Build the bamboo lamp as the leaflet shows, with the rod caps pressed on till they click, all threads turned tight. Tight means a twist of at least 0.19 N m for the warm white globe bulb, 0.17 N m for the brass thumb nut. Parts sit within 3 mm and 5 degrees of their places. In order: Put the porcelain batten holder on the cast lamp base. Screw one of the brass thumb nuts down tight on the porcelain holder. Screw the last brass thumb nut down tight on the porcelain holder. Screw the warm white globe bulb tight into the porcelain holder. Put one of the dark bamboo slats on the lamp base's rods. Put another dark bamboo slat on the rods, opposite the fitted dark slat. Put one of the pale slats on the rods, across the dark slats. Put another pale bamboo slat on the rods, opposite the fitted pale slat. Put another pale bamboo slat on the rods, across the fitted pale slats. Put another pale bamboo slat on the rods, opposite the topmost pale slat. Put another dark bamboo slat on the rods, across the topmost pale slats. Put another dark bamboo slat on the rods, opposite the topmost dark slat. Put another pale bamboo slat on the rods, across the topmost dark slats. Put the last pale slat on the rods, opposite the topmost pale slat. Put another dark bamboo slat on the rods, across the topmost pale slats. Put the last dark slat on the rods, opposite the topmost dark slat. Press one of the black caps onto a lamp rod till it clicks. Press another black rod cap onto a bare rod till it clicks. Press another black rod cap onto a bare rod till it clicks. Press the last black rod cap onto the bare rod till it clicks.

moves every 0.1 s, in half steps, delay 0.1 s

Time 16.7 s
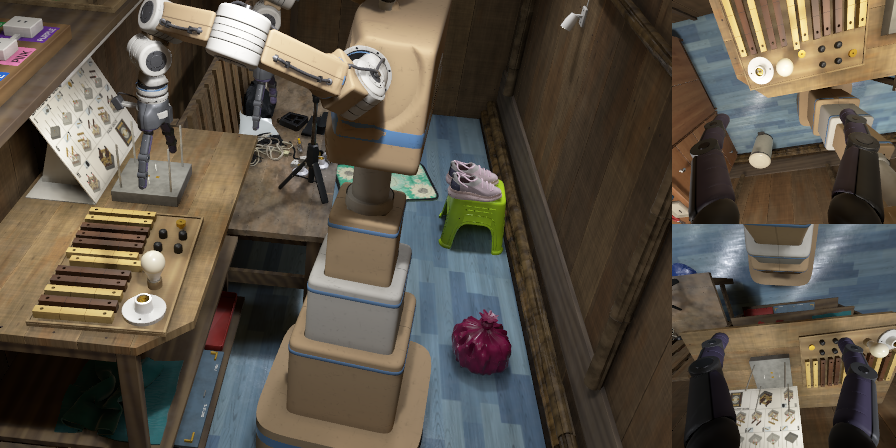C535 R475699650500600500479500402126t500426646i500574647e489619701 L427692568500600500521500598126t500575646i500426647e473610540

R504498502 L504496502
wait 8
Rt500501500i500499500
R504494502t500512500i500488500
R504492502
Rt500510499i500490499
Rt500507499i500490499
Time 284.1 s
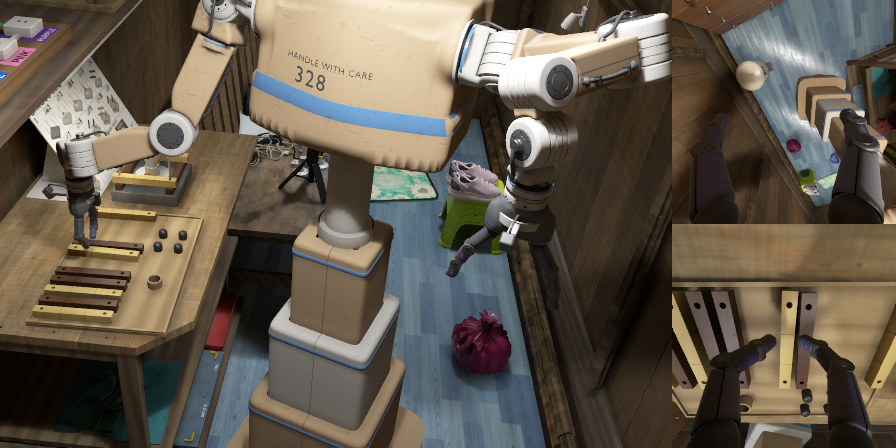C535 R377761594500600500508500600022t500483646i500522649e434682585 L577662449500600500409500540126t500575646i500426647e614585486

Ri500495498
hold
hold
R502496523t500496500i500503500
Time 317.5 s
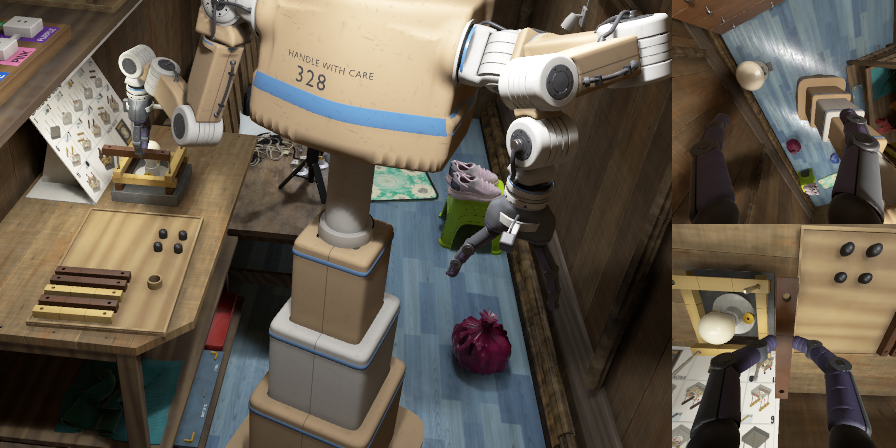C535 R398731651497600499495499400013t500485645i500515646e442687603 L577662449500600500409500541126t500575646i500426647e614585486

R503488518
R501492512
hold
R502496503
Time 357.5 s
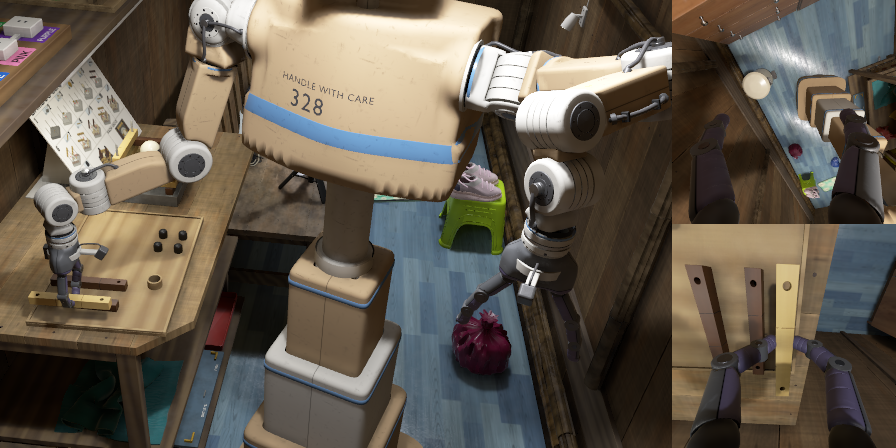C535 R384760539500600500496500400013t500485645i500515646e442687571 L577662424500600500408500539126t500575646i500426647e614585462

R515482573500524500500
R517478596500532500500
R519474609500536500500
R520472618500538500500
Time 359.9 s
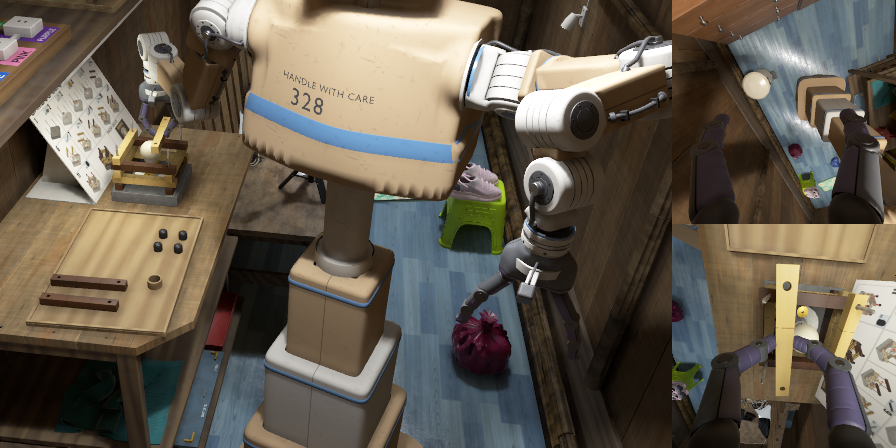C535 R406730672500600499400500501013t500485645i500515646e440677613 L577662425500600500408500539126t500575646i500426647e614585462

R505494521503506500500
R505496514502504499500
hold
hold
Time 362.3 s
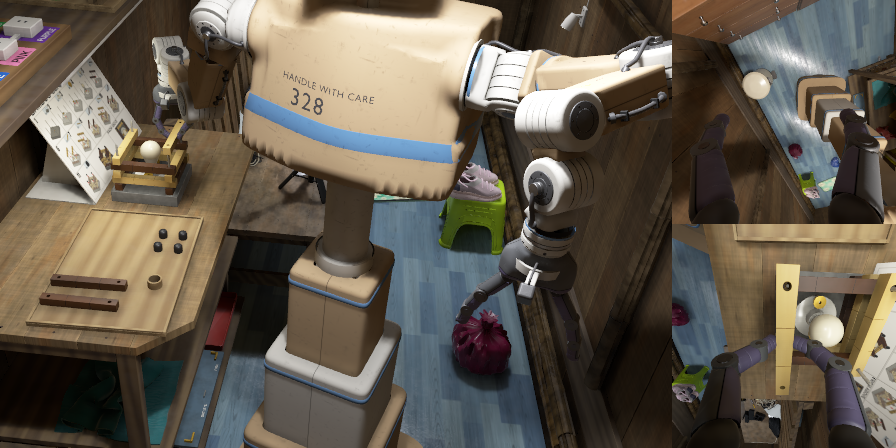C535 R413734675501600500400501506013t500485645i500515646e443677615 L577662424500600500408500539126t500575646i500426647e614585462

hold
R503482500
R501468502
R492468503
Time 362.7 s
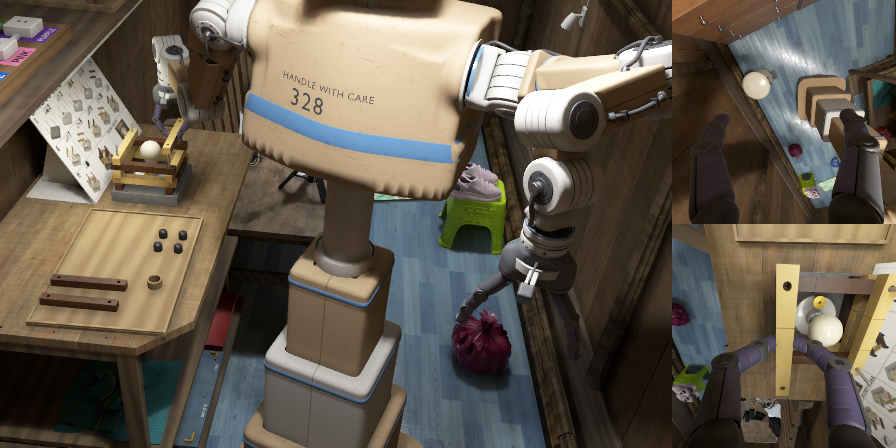C535 R413732675501600501400501506013t500485645i500515646e443678614 L577662424500600500408500539126t500575646i500426647e614585462

R482476503
R472486502
R469494505
R479496505
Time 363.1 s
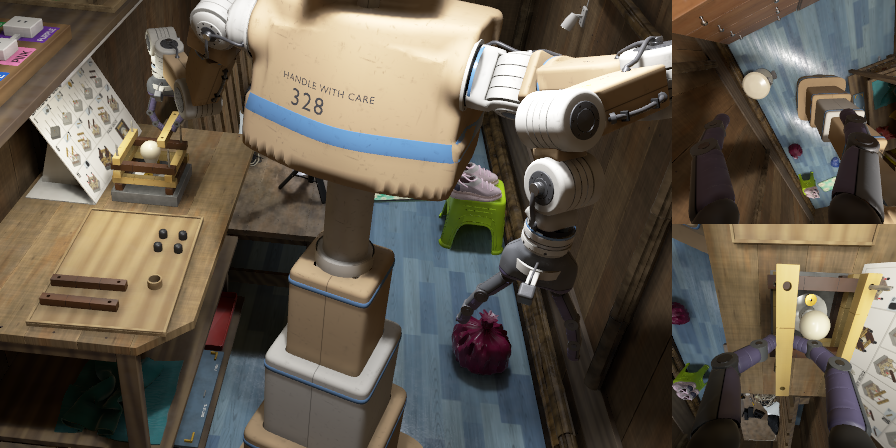C535 R409728676501600501400501506013t500485645i500515646e441676616 L577662424500600500408500539126t500575646i500426647e614585462

hold
R501498502
hold
hold
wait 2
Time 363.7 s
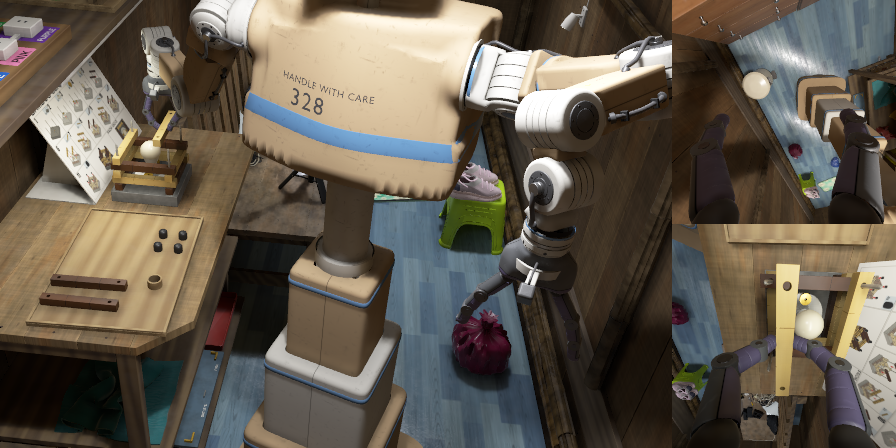C535 R407728676501600501400501506013t500485645i500515646e439675617 L577662424500600500408500539126t500575646i500426647e614585462

R512500499
R528504498
R535510497
R530514498
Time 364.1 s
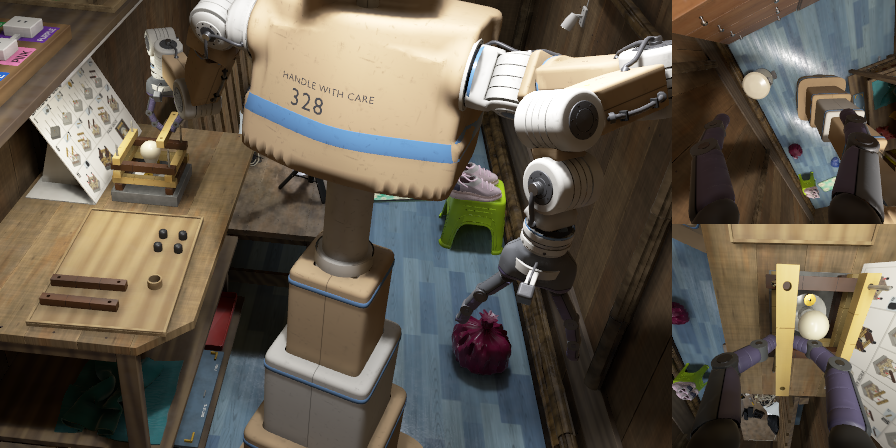C535 R410729676501600501400501506013t500485645i500515646e441676616 L577662424500600500408500539126t500575646i500426647e614585462

R517518500
R506520501
R501516502
hold
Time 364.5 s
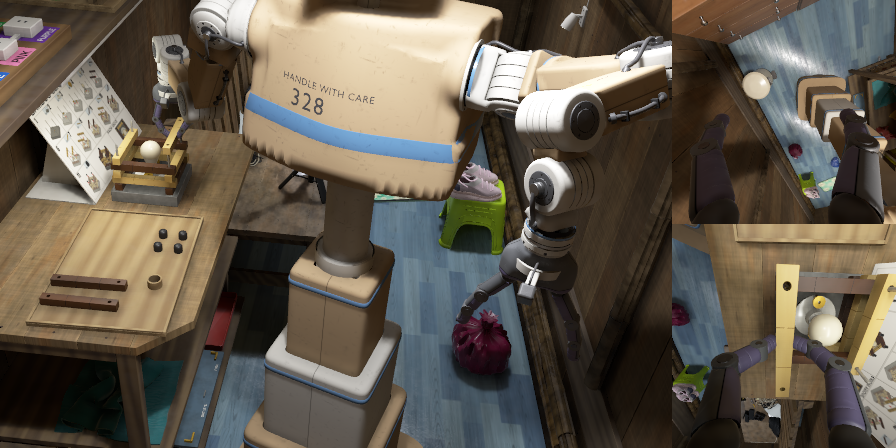C535 R413733675501600501400501506013t500485645i500515646e443677615 L577662424500600500408500539126t500575646i500426647e614585462

hold
hold
R501506502
R501520502
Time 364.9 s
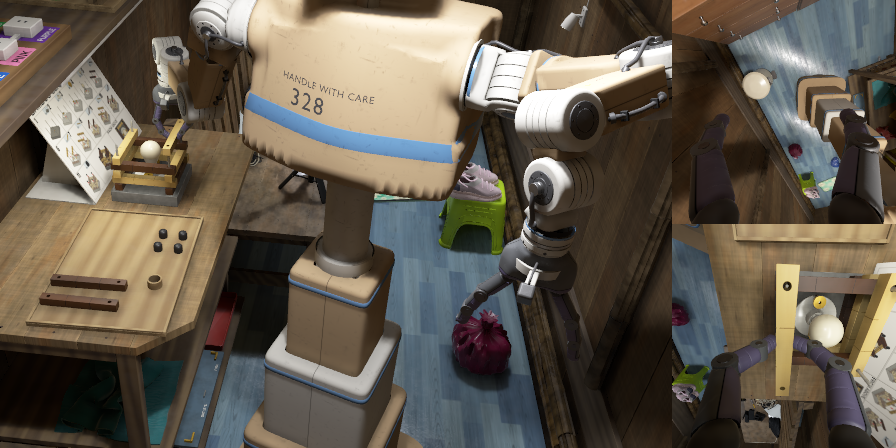C535 R413734675501600501400501506013t500485645i500515646e443677615 L577662424500600500408500539126t500575646i500426647e614585462

R501532502
R501538502
R501536502
R501524502
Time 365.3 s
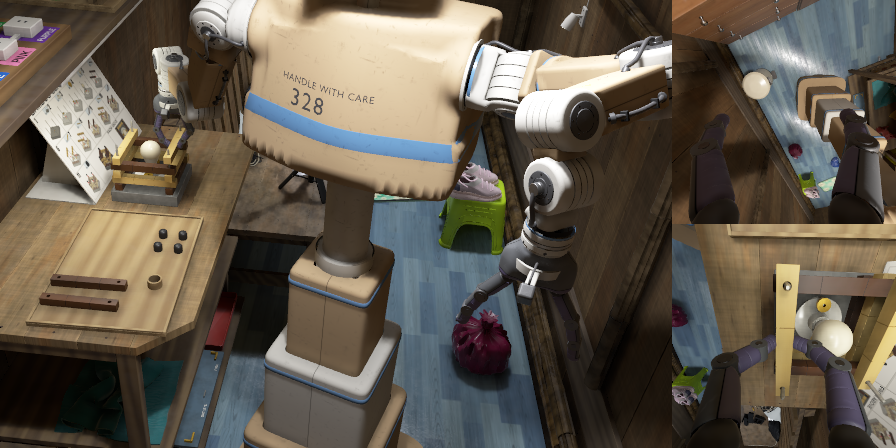C535 R413741675501600500400501506013t500485645i500515646e442677615 L577662424500600500408500539126t500575646i500426647e614585462

R503514500t500512495i500481492
R503506500t500500501i500499500
Rt500498500i500502500
Rt500498500i500503500
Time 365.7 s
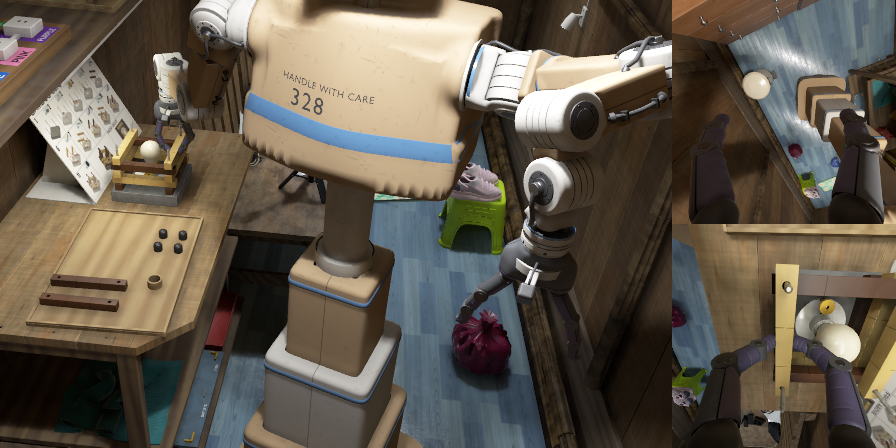C535 R413744675501600501400501506016t500483646i500516647e442677615 L577662424500600500408500539126t500575646i500426647e614585462

R501500502t500498499
hold
Ri500501500
Rt500499500
Rt500499501i500501500
R501488502t500499501
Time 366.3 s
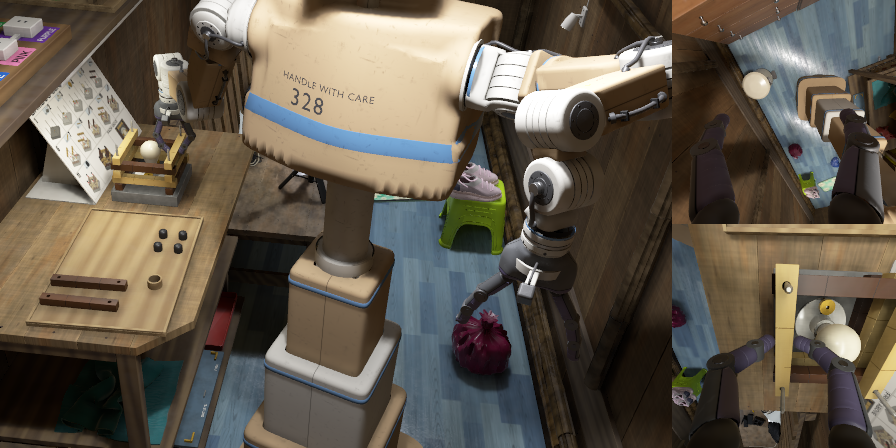C535 R413744675501600501400501506021t500481645i500519647e442677615 L577662424500600500408500539126t500575646i500426647e614585462

R502468499
R500454486500494500500
R498448462500484500500
R497454433500472500500
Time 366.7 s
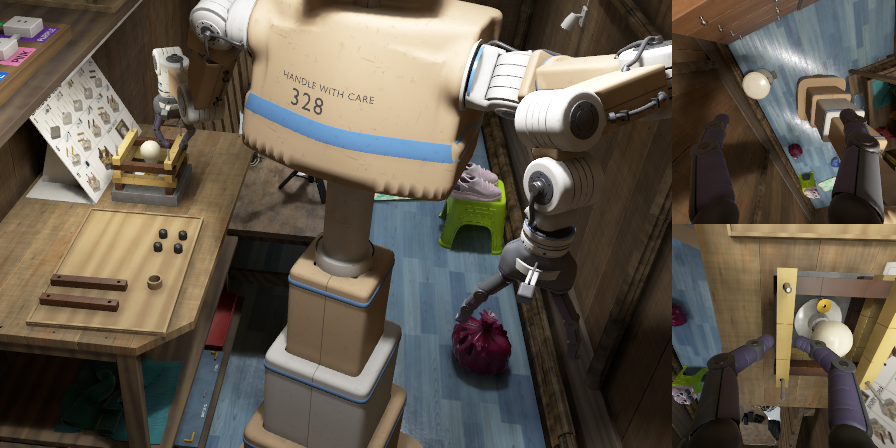C535 R413739674501600501400500504023t500480646i500520647e443678613 L577662425500600500408500539126t500575646i500426647e614585462

R494464409497462500500
R488482393497456500500
R480504389497454500500t500499500
R473520386497452500500
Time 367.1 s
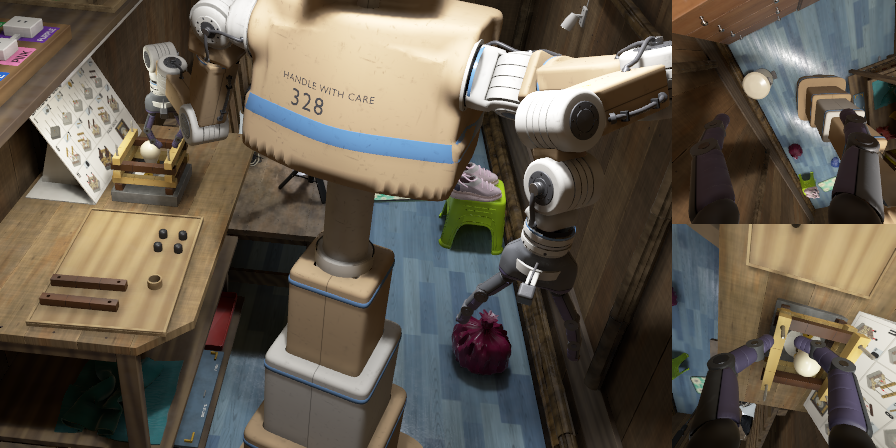C535 R411731657500600502402501479023t500480646i500520647e447685600 L577662424500600500408500539126t500575646i500426647e614585462

R470530389497452500500
R469532394497454500500
R467534391497454500500
R467534391498454501500
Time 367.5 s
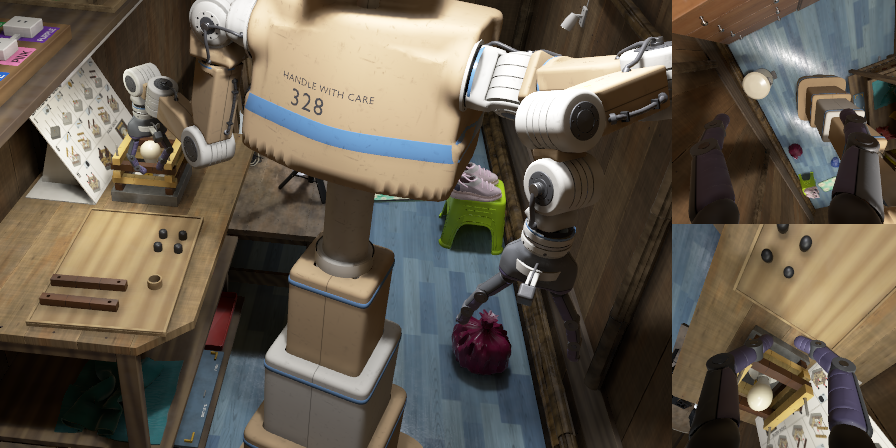C535 R405737633501600501415501448024t500479646i500520647e451689585 L577662424500600500408500539126t500575646i500426647e614585462

R466534394497454502500
R467536391497452502500
R466538394498452501500
R468536395498454501500
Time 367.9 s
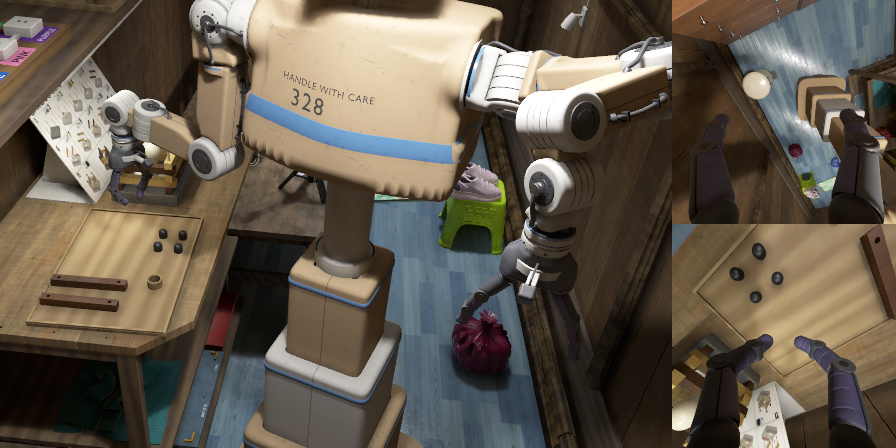C535 R398744610500600501438501422024t500479646i500520647e457690577 L577662424500600500408500539126t500575646i500426647e614585462

R468538395497454500500
R466538394497454500500
R465538395497454502500
R471532408497460502500
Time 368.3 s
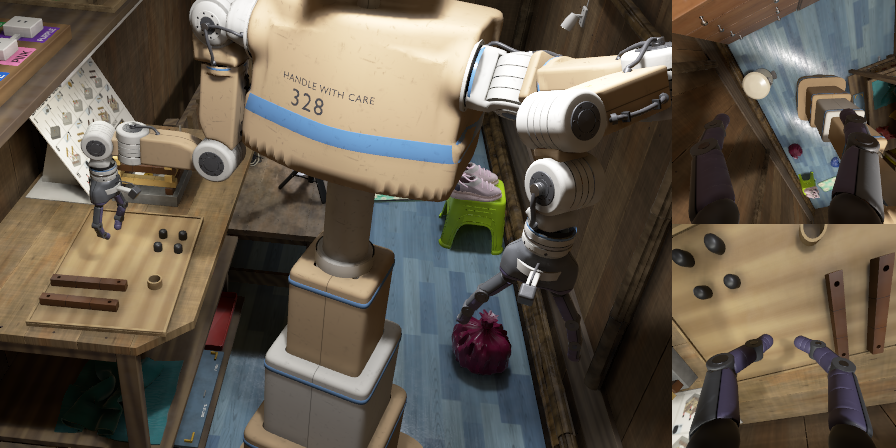C535 R391753587501600501467501406024t500479646i500520647e457690578 L577662424500600500408500539126t500575646i500426647e614585462

R476526424498466501500
R482520447498476501500
R488512466498484501500
R493506480497490500500
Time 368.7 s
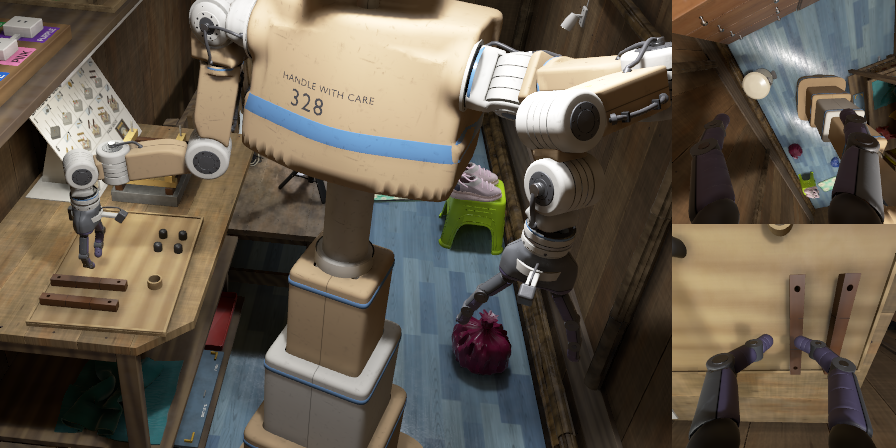C535 R386759570500600501492501400024t500479646i500520647e451689580 L577662424500600500408500539126t500575646i500426647e614585462

R496502488497494500500
R498500494498496501500
hold
hold
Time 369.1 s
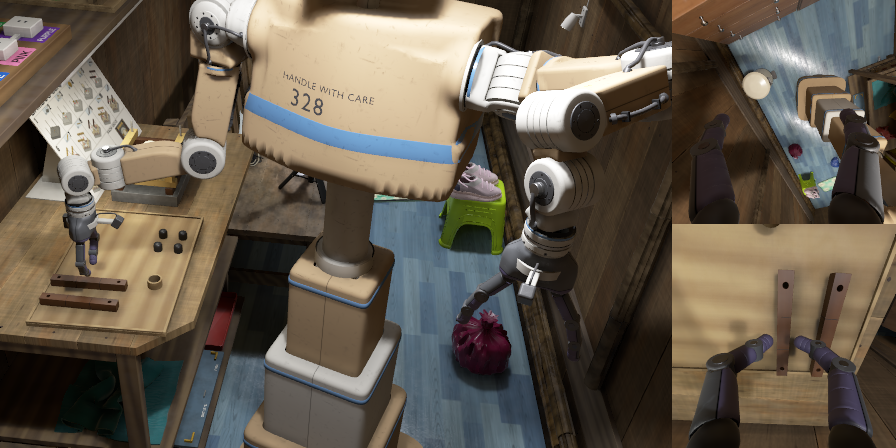C535 R385760566500600500497500400024t500479646i500520647e450689579 L577662424500600500408500539126t500575646i500426647e614585462

R500498503
hold
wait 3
R501518502
R500538500
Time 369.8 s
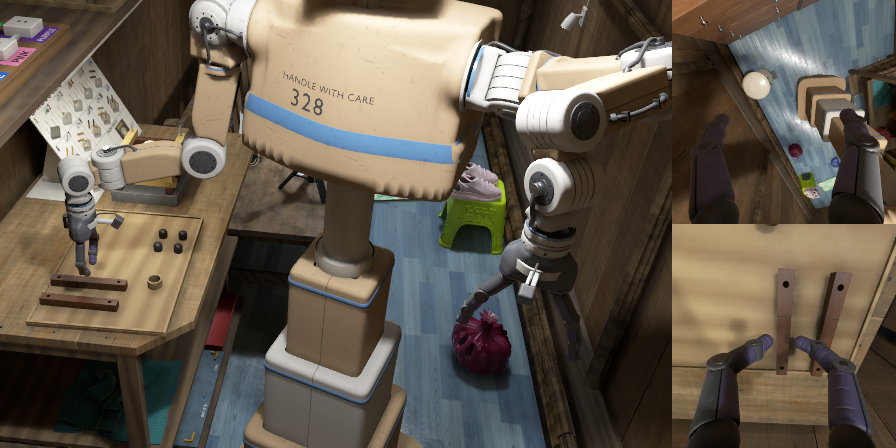C535 R385760567500600500497500400024t500479646i500520647e450689579 L577662424500600500408500539126t500575646i500426647e614585462

R501546502500502500500
R500538503
R501522502
R501506502
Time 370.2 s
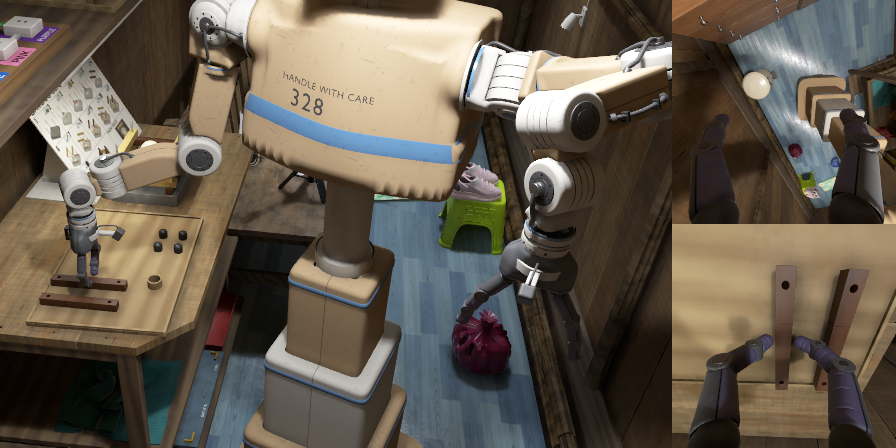C535 R385769566500600500496500400024t500479646i500520647e447688581 L577662424500600500408500539126t500575646i500426647e614585462

hold
Rt500505500i500495500
hold
R501500502t500505500i500495500
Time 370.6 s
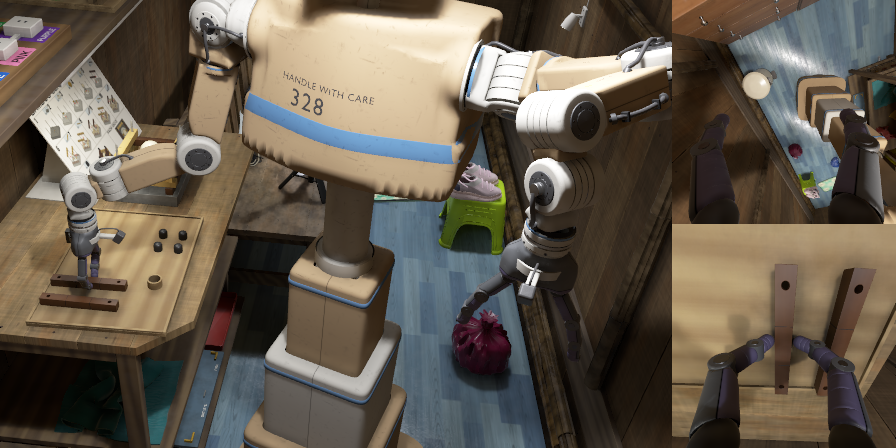C535 R385770566500600500496500400018t500482646i500517647e446688581 L577662424500600500408500539126t500575646i500426647e614585462

Rt500501499i500498499
Rt500510496i500485494
Rt500520491i500472486
Rt500525487i500465479
Ri500466480
Rt500524488i500465480
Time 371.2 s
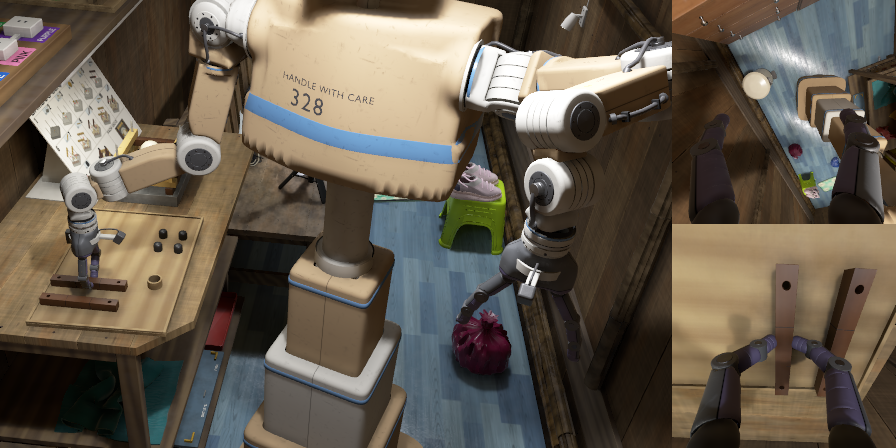C535 R385771566500600500496500400014t500485645i500515646e446688581 L577662424500600500408500539126t500575646i500426647e614585462

hold
R500496503
R500490503
R501480502
R500466500
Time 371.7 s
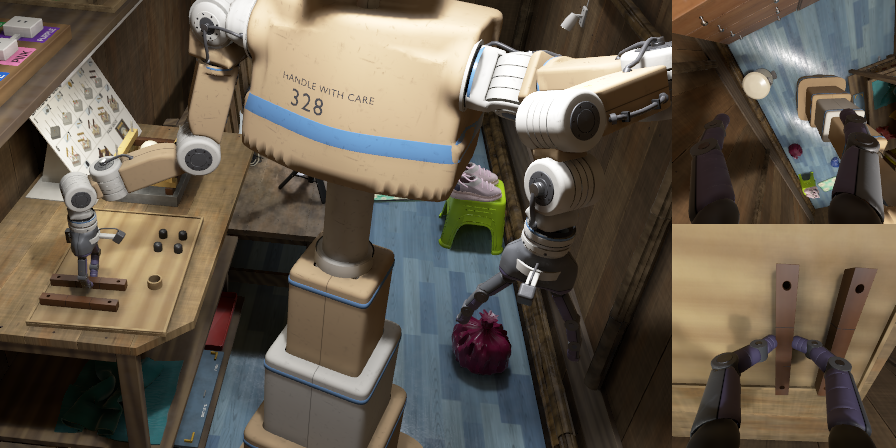C535 R385769567500600500496500400013t500485645i500515646e447688581 L577662424500600500408500539126t500575646i500426647e614585462

R501456502
R501456502
R501466502
R501480502
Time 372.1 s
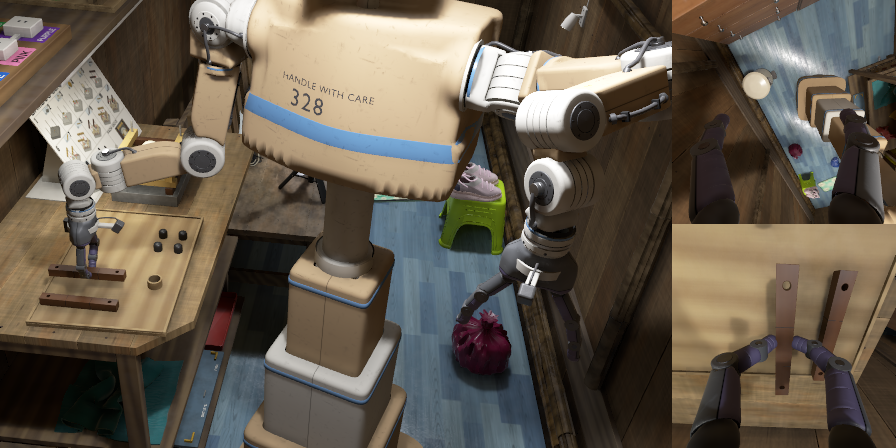C535 R385762567499600500496500400013t500485645i500515646e449689580 L577662424500600500408500539126t500575646i500426647e614585462

R501492502
hold
hold
R503490522
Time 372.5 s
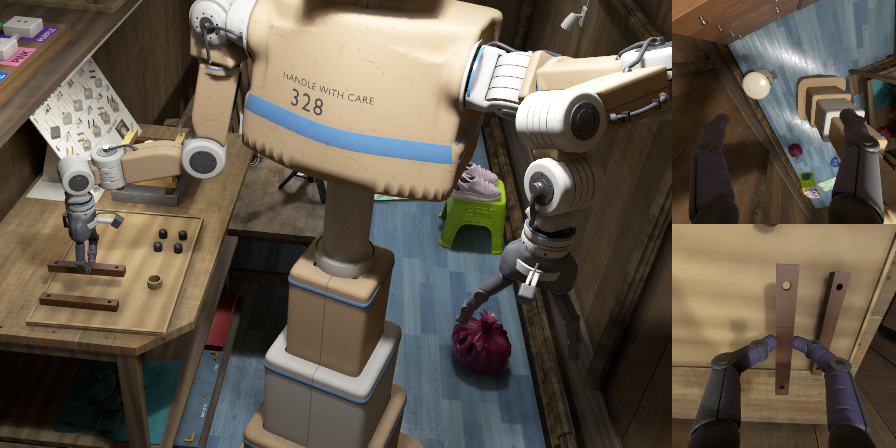C535 R385760566500600500497500400013t500485645i500515646e450689579 L577662424500600500408500539126t500575646i500426647e614585462

R506482547
R510472574
R514464596
R516460609
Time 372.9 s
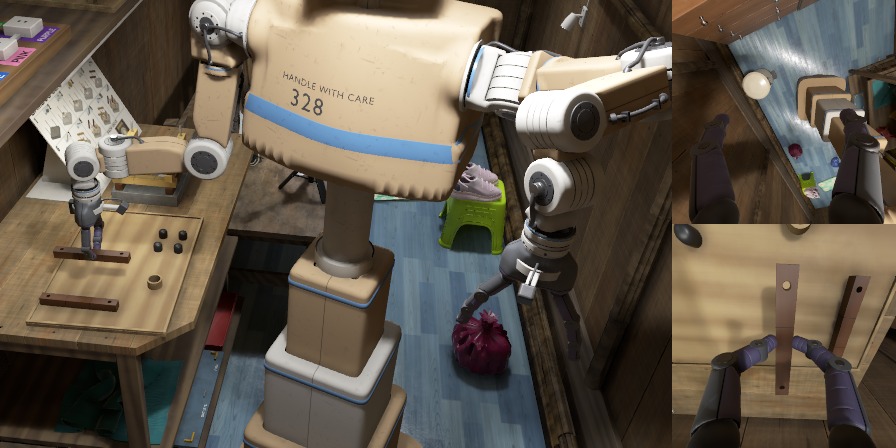C535 R386756577500600500496500400013t500485645i500515646e452689579 L577662424500600500408500539126t500575646i500426647e614585462

R516458616
R516458616
R516458619503502500500
R516458616
